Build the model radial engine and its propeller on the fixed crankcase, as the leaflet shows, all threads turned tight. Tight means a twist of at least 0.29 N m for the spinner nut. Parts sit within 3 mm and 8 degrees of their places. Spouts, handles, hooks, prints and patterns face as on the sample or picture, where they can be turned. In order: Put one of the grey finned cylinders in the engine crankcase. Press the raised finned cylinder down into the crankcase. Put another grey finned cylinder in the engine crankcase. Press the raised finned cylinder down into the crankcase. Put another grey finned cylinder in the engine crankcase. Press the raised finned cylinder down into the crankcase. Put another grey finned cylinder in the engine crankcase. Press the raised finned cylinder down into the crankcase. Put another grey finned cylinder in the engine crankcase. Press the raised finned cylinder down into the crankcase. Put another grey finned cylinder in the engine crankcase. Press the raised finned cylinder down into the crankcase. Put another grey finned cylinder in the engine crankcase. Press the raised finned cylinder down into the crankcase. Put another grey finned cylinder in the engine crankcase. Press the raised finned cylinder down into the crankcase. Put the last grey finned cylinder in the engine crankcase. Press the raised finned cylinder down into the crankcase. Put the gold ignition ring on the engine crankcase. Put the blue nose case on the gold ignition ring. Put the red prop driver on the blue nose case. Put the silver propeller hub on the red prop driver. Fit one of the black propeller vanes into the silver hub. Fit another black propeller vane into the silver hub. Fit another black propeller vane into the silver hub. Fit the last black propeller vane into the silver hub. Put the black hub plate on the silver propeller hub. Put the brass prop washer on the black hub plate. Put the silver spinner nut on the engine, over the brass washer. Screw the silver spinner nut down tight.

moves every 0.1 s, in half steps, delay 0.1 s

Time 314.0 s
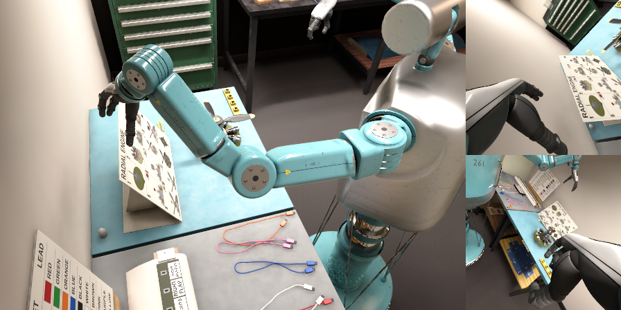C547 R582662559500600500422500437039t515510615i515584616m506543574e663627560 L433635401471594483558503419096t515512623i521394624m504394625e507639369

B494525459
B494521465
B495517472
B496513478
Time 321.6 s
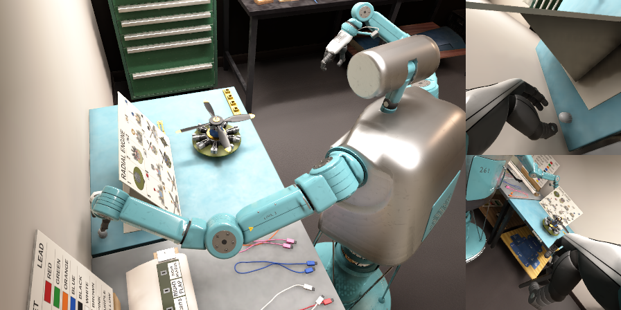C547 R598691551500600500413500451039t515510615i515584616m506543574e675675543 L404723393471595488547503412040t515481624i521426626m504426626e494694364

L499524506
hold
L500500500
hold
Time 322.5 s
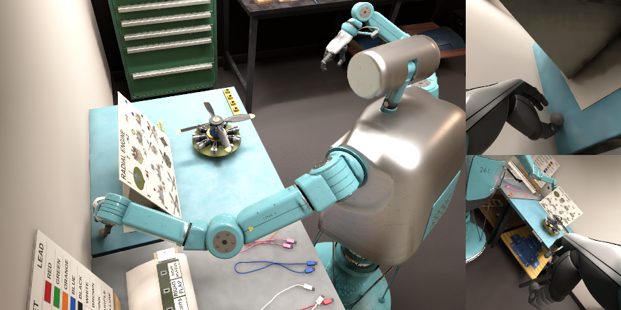C547 R598691551500600500413500451039t515510615i515584616m506543574e675675543 L403731394471595488547503412040t515481624i521426626m504426626e495697366

L490532495
L492522497
L496512500
hold
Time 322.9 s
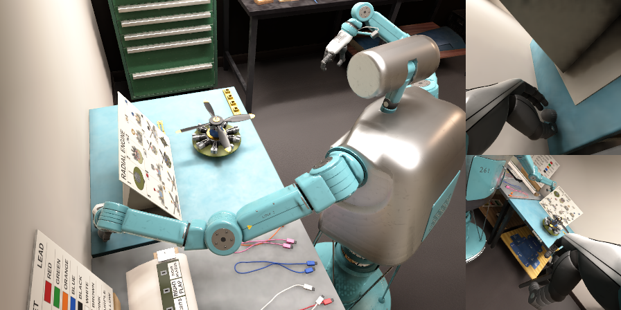C547 R598691551500600500413500451039t515510615i515584616m506543574e675675543 L401737393471595488547504412040t515481624i521426626m504426626e494697368

hold
hold
Lt500495500i500506500m500506500
hold
Li500507499m500506499
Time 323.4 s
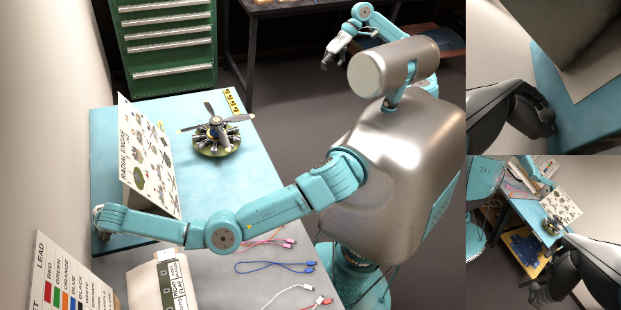C547 R598691551500600500413500451039t515510615i515584616m506543574e675675543 L401738394471595488547503412035t515479624i521429626m504429626e494697369

Lt500496500i500507499m500506499
Li500506500m500505500
Lt500496500m500504500
Lt500496500i500504500m500504500
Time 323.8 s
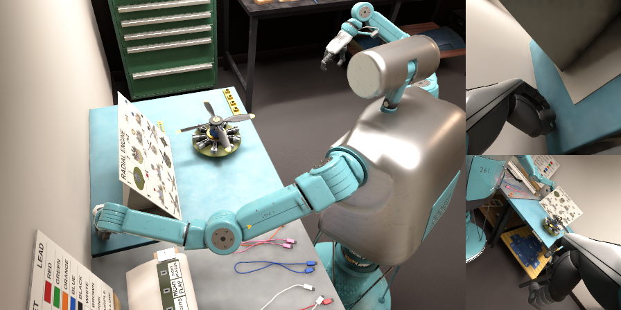C547 R598691551500600500413500451039t515510615i515584616m506543574e675675543 L401738394471595488547503412023t515474624i521437625m504436625e494697369

Lt500496500i500506500m500505500
Lt500501500i500501500
Lt500495499i500503499m500500499
Lt501485496i499508497m500502498
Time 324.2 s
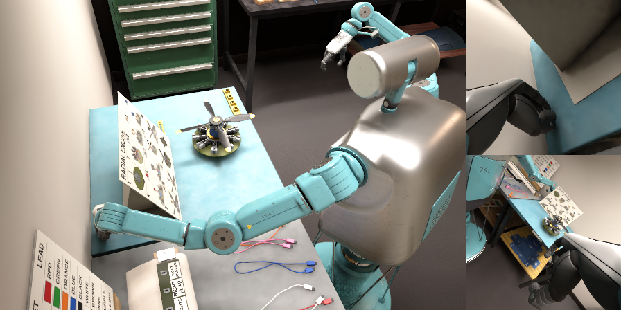C547 R598691551500600500413500451039t515510615i515584616m506543574e675675543 L401738394471595488547503412020t515474625i521439626m504440626e494697369

Lt502476493i499513495m500505497
L500490500t502476492i499515494m500507497
L502472500i499516494m500508497
L511458491
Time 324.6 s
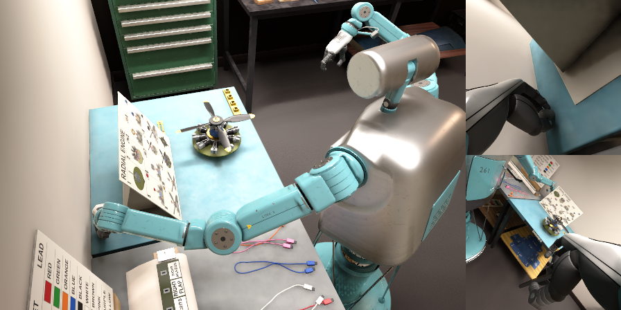C547 R598691551500600500413500451039t515510615i515584616m506543574e675675543 L401737394471595488547503412016t515470624i521440625m504439625e494697369

L523454474
L536456455
L550456442
L560460439
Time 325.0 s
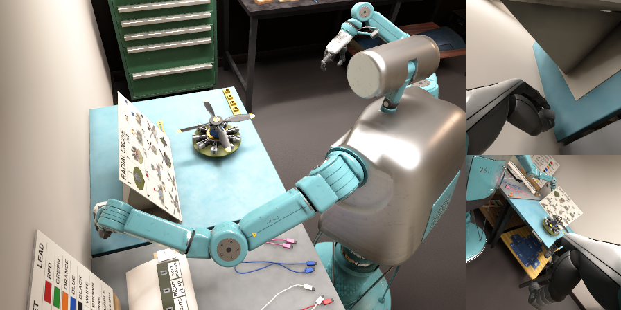C547 R598691551500600500413500451039t515510615i515584616m506543574e675675543 L407727387471595488547503412015t515470624i521441625m503439625e497697360

L568466442e549516432
L565474452
L552484465
L532490479
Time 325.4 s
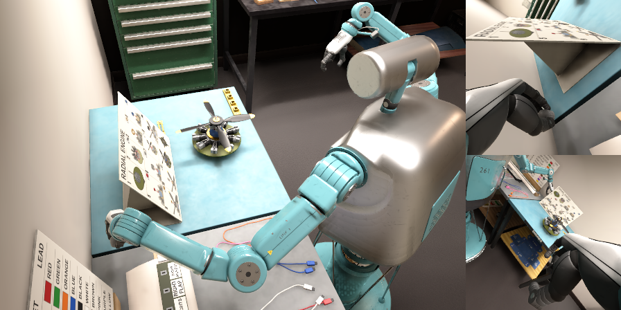C547 R598691551500600500413500451039t515510615i515584616m506543574e675676543 L420721376470595488547504412015t515470624i521441625m503439625e507700346

L515498489
hold
hold
hold
R500498500 L500498500
